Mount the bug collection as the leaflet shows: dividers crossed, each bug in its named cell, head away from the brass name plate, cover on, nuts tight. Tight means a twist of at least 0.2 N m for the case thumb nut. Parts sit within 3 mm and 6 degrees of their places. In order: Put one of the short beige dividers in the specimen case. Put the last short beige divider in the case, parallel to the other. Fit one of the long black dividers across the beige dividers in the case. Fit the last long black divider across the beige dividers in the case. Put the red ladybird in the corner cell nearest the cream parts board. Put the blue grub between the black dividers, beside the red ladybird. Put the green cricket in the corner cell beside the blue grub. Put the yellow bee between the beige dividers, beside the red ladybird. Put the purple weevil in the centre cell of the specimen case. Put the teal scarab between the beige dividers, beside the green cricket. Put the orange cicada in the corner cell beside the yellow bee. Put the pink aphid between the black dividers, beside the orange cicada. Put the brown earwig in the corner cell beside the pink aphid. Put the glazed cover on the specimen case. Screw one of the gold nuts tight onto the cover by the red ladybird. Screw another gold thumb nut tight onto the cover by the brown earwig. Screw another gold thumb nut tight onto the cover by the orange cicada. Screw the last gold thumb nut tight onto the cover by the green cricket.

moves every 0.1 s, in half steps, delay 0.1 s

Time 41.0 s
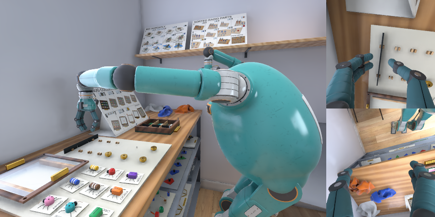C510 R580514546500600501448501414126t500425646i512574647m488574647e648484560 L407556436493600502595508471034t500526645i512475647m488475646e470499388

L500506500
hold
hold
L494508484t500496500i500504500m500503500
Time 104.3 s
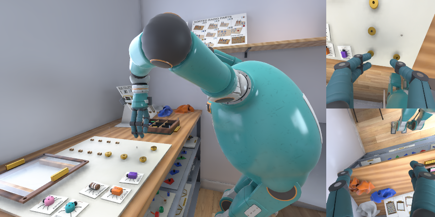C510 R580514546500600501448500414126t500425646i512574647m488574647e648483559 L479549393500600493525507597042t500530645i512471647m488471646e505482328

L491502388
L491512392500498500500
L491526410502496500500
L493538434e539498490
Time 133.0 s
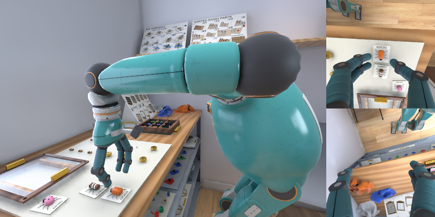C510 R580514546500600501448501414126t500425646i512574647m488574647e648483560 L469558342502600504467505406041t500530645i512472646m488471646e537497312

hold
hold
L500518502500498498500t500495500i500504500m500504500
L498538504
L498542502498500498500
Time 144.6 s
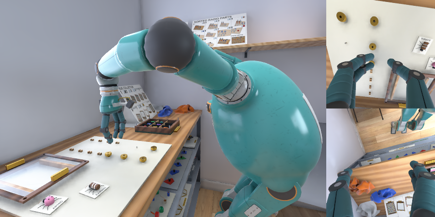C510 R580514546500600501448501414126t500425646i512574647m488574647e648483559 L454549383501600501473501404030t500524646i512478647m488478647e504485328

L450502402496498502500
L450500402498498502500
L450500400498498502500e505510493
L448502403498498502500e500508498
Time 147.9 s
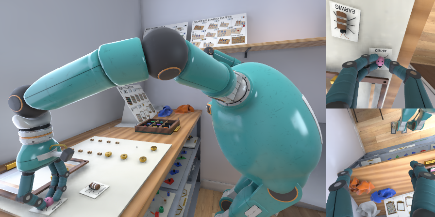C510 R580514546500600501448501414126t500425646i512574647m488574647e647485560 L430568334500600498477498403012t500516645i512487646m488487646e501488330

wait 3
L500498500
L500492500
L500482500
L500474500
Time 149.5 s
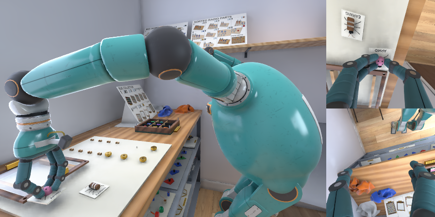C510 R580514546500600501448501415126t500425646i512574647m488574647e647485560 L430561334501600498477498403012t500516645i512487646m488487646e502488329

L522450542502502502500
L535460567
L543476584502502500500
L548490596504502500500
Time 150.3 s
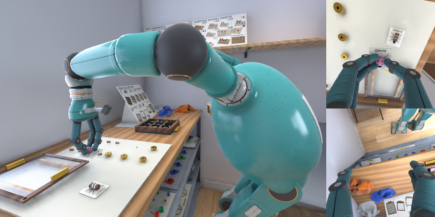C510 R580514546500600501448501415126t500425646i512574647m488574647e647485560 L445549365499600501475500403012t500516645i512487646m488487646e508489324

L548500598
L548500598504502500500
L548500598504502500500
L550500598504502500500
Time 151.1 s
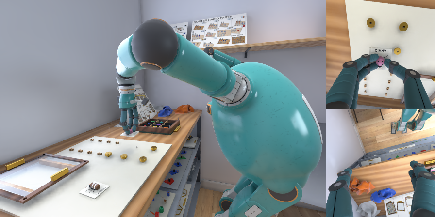C510 R580514546500600501448501415126t500425646i512574647m488574647e647485560 L466549408498600505473504404012t500516645i512487646m488487646e496482337

L550500598504502500500
L548500598504502500500e462466580
L548500596504502500500e467462588
L545498590
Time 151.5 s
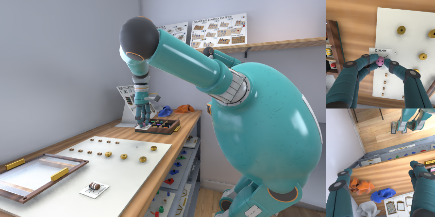C510 R580514546500600501448501414126t500425646i512574647m488574647e647485560 L477549430498600507471506404012t500516645i512487646m488487646e486475353

L543500584504502500500e482466584
L542502582504504500500e508430600
L543498584e536398619
L543496590504500502500e553400625
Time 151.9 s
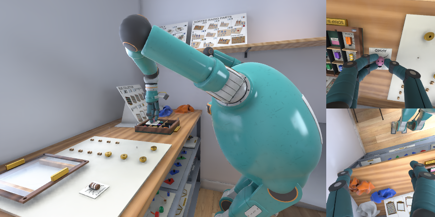C510 R580514546500600501448501414126t500425646i512574647m488574647e647485560 L487549449498600509469508405012t500516645i512487646m488487646e483465374

L546500594504500502500e555428625
L546502596504502502500e552454619
L546506596e550472614
L545516588504502500500e544488602
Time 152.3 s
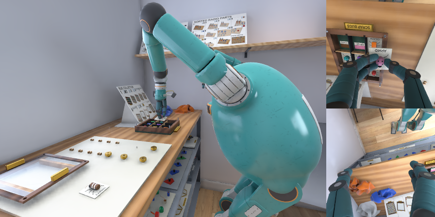C510 R580514546500600501448501415126t500425646i512574647m488574647e647485560 L496549469497599511469509406011t500516645i512487646m488487646e495448401

L537532571504502500500e537500589
L525542548e527508572
L513540525502502500500e517510547
L503530510e509508525
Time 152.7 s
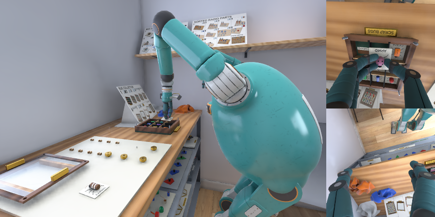C510 R580514546500600501448501415126t500425646i512574647m488574647e647485560 L504555485497599512468510406011t500516645i512487646m488487646e503447422

L500516502
L500502500502500500500
L500500498
hold
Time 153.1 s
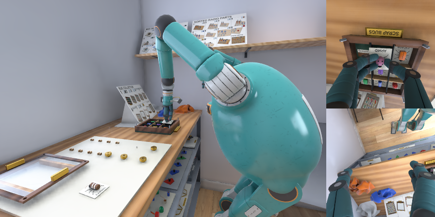C510 R580514546500600501448501414126t500425646i512574647m488574647e647485560 L505559486497599513467511406011t500516645i512487646m488487646e504448425

hold
L500502500
L500504500
L500506500
L500506500
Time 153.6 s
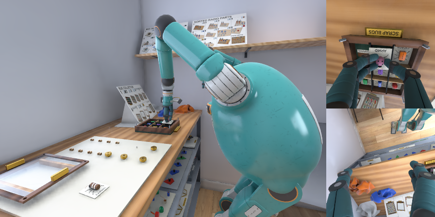C510 R580514546500600501448501415126t500425646i512574647m488574647e647485560 L505559486497599513467511406011t500516645i512487646m488487646e504448425

L500506500
L500506500
L502506498
L502506498
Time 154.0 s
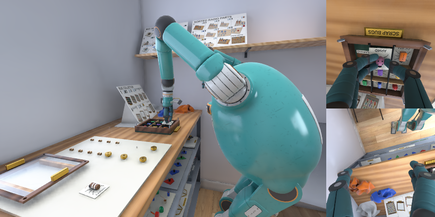C510 R580514546500600501448501415126t500425646i512574647m488574647e647485560 L505561486497599513467512406011t500516645i512487646m488487646e504449426

L502506498
L500508498
L500506498
L500506500498500498500
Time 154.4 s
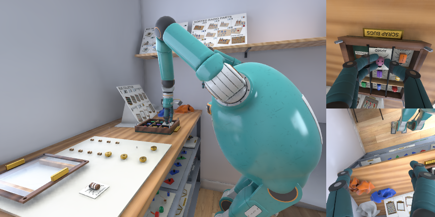C510 R580514546500600501448501415126t500425646i512574647m488574647e647485560 L505562486497599513467511406011t500516645i512487646m488487646e504449427

L500506502490500499500
L501508506484500498500
L499508506482500498500
L498510504484500498500
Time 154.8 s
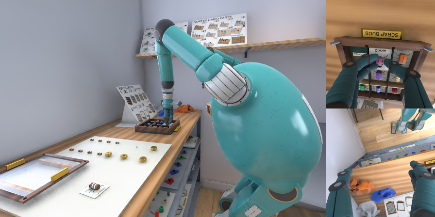C510 R580514546500600501448501415126t500425646i512574647m488574647e647485560 L505564486498600506467505406011t500515645i512487646m488487646e503452429

L500510502
L500510502
L500510500500500500500
L498510500
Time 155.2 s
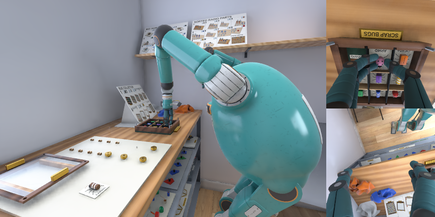C510 R580514546500600501448501414126t500425646i512574647m488574647e647485560 L505566486499600499467499406011t500515645i512487646m488487646e503455433

L498512500
L500500500
hold
hold
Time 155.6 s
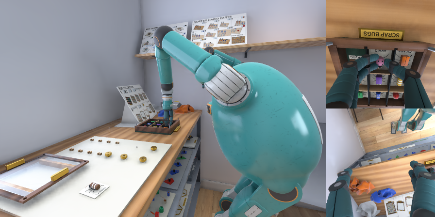C510 R580514546500600501448501414126t500425646i512574647m488574647e647485560 L505567486499600499467499406011t500515645i512488646m488487646e503456433

hold
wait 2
Li500504499m500504499
Lt500498499i500502499m500502499
L500498500t500501500i500499500m500499500
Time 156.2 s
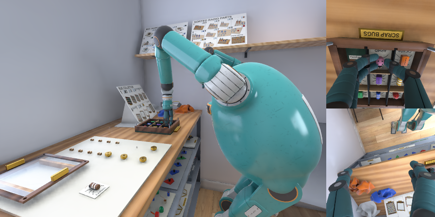C510 R580514546500600501448501415126t500425646i512574647m488574647e647485560 L505567486499600499467499406011t500515645i512487646m488487646e503456433

L500496500t500502500i500498500m500498500
L500490498t500503500i500497500m500497500
L498478498t500504500i500496500m500496500
L498462496500504500500t500509500i500491500m500491500
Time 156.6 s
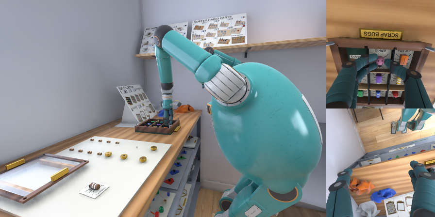C510 R580514546500600501448501415126t500425646i512574647m488574647e647485560 L505565486499600499467499406016t500518645i512485646m488485646e503455433

L494444484500518500500t500511500i500488500m500488500
L489434469500534500500i500490500
L481442448500544500500m500494500
L475458430500552500500i500497500e450500402
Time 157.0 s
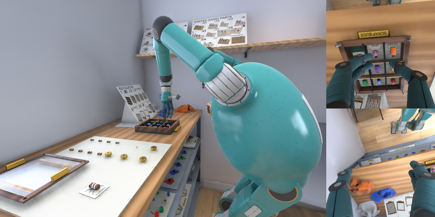C510 R580514546500600501448501414126t500425646i512574647m488574647e647485560 L503553481499600500451499413038t500528645i512474646m488474646e502450424

L467478415500558500500e428530385
L462492403500562500500e427550377
L460500400498562500500e447546377
L460500400498562500500e464548377
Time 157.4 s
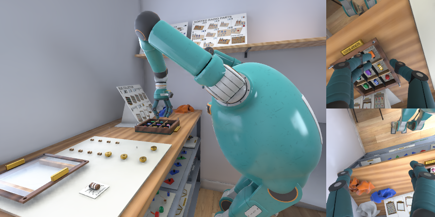C510 R580514546500600501448501414126t500425646i512574647m488574647e647485560 L495549462499600501418500442040t500529645i512472646m488472646e489454399

L462500399498564498500
L462500401500564500500
L462500401500564500500
L462502399498564500500
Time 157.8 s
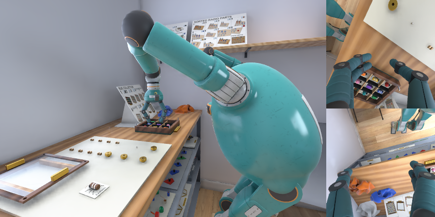C510 R580514546500600501448500415126t500425646i512574647m488574647e647485560 L487549440500600501401500487040t500529645i512472646m488472646e484464372

L462500399498564500500
L462500401498564500500e536540402
L462500401498564500500e543540409
L462500401498564500500
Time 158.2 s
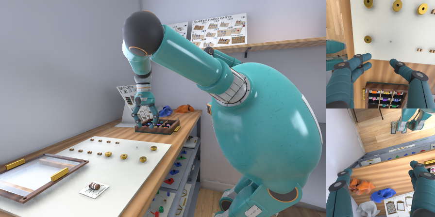C510 R580514546500600501448501415126t500425646i512574647m488574647e647485560 L480549421501600500404501528040t500529645i512472646m488472646e490474348

L462502399498564500500
L462500399498564500500
L462500401498564500500
L460500401498564502500
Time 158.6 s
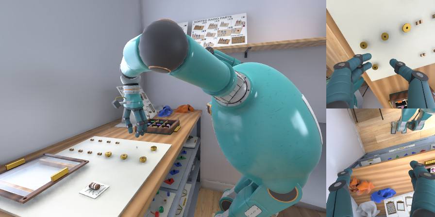C510 R580514546500600501448501414126t500425646i512574647m488574647e647485560 L471549396501600500432501573041t500529645i512472646m488472646e501485331

L460500401498564502500
L462500401498566500500e543538466
L462500399496566500500e537536472
L462502401496564502500e536530476
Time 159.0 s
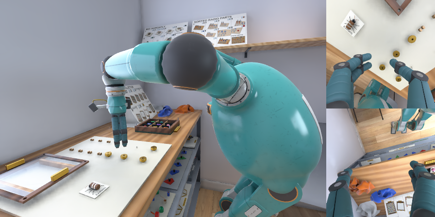C510 R580514546500600501448501415126t500425646i512574647m488574647e647485560 L462549374501600499474502597041t500529645i512472646m488472646e512494321

L462506403498564502500e530520483
L465514407498562502500e525514487
L470528423498556502500e519516490
L478538444498546502500
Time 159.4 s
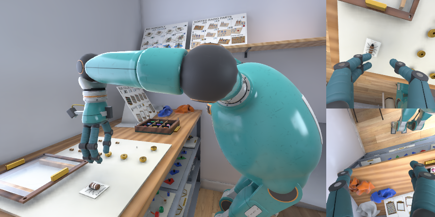C510 R580514546500600501448501415126t500425646i512574647m488574647e647485560 L454551353499600498520502598041t500529645i512472646m488472646e518499317

L487538469498532502500
L495534486498520500500
L500520496498510500500
hold
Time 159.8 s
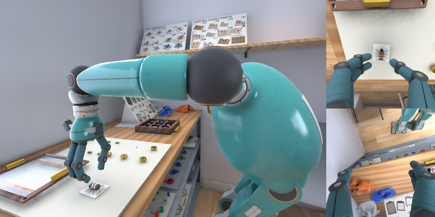C510 R580514546500600501448501415126t500425646i512574647m488574647e647485560 L452559347499600497541503591041t500529645i512472646m488472646e520500317

hold
hold
L498518500t500496500i500504500m500504500
L498538502500500502500
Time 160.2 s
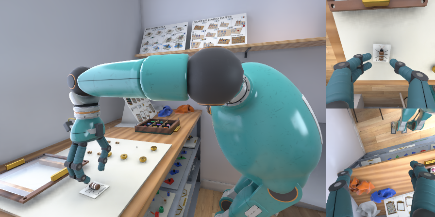C510 R580514546500600501448501414126t500425646i512574647m488574647e647485560 L452559347498600497541503591040t500529645i512472646m488472646e520500317

L500542500t500496500i500504500m500504500e502490500
L500534500t500496500i500504500m500504500
L500520502t500496500i500504500m500504500
Lt500496500i500504500m500504500
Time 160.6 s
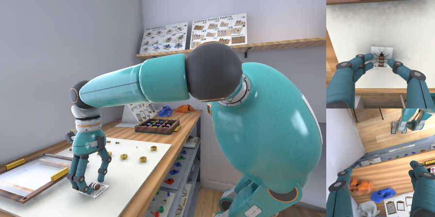C510 R580514546500600501448501414126t500425646i512574647m488574647e647485560 L452567347498600497541504591030t500524645i512477646m488477646e520498317

L500500500t500496500i500504500m500504500
Lt500496500i500504500m500504500
Lt500496500i500504500m500504500
Lt500496500i500504500m500504500
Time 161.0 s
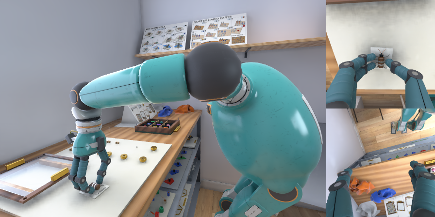C510 R580514546500600501448501414126t500425646i512574647m488574647e647485560 L452568347498600497541504591020t500519645i512481646m488482646e520498317

Lt500496500i500504500m500504500
Lt500496500i500504500m500504500
Lt500496500i500504500m500504500
Lt500496500i500504500m500504500
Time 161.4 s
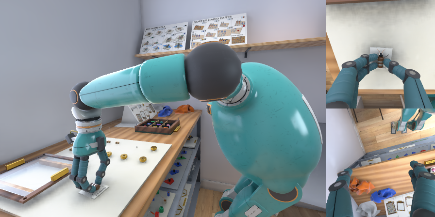C510 R580514546500600501448501414126t500425646i512574647m488574647e647485560 L452568347498600497541504591012t500515645i512485646m488486646e520498317

L500496500t500499500i500501500m500501500
L500492500t500497499i500503499m500503499
L500482500t500493497i500505498m500505498
L500474500t500492496i500506497m500506497
L500472500t500491496i500507497m500507497
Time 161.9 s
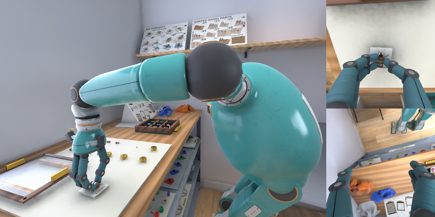C510 R580514546500600501448501415126t500425646i512574647m488574647e647485560 L452565347498600497541504591010t500514645i512487647m488487647e520498317

L500476500
L500486500t500492497
hold
hold
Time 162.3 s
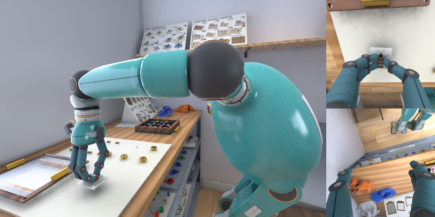C510 R580514546500600501448501415126t500425646i512574647m488574647e647485560 L452561347498600497541504591009t500513645i512487646m488487646e520498317

L500480504
L505462510
L513452529e498504500
L521452550498498500500
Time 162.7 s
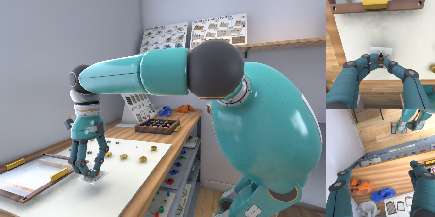C510 R580514546500600501448501415126t500425646i512574647m488574647e647485560 L452556348497600497541504591009t500513645i512487646m488487646e520497317

L528464578
L536482597
L538492603e468484517
L541498604500498500500e460480524
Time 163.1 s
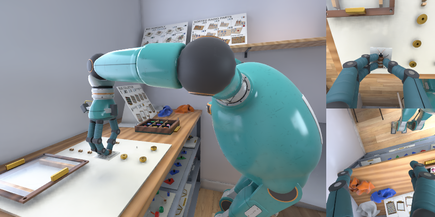C510 R580514546500600501448501415126t500425646i512574647m488574647e647485560 L458549364497600496540505591009t500513645i512487646m488487646e517495318

L541500606498498500500e451470533
L541500606
L541500604500498500500
L541500604
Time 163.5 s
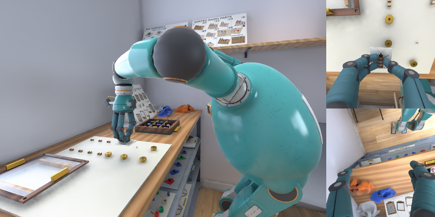C510 R580514546500600501448501415126t500425646i512574647m488574647e647485560 L467549387496600494539507592009t500513645i512487646m488487646e506489326

L539500607500498500500
L539500607e440446586
L541500606e447444596
L541498604500498500500
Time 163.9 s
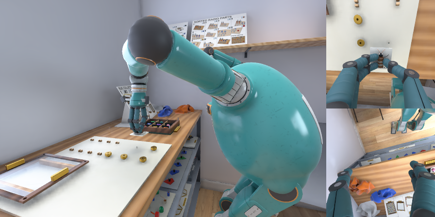C510 R580514546500600501448501415126t500425646i512574647m488574647e647485560 L475549410496600494538508592009t500513645i512487646m488487646e493479342

L541500604
L539500605500498500500
L541500604e476466619
L541500606500500500500e486470622
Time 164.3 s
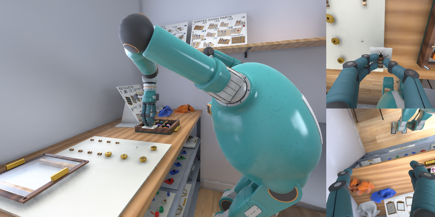C510 R580514546500600501448501415126t500425646i512574647m488574647e647485560 L484549433496600493537509593009t500513645i512487646m488487646e483469366

L539498607500500500500e494478619
L541500604500498500500
L541498604500498500500
L541502604
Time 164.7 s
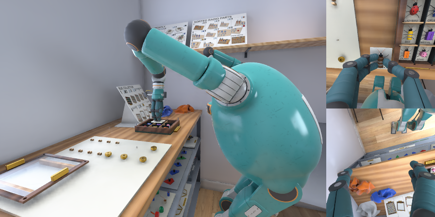C510 R580514546500600501448501415126t500425646i512574647m488574647e647485560 L493548457495600492536510593009t500513645i512487646m488487646e481464393

L539500605500500500500e525500612
L541500604500498500500
L541502604
L538510601500500500500
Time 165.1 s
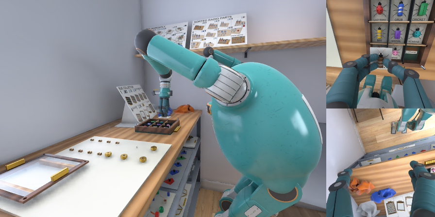C510 R580514546500600501448501415126t500425646i512574647m488574647e647485560 L502549480495599490535511593009t500513645i512487646m488487646e486465417

L533524585500500502500
L525538566500498502500
L514540539
L506534516
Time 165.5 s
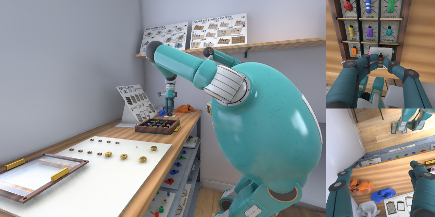C510 R580514546500600501448501415126t500425646i512574647m488574647e647485560 L509554498495599489534512593009t500513645i512487646m488487646e493471436

L500520504
hold
hold
hold
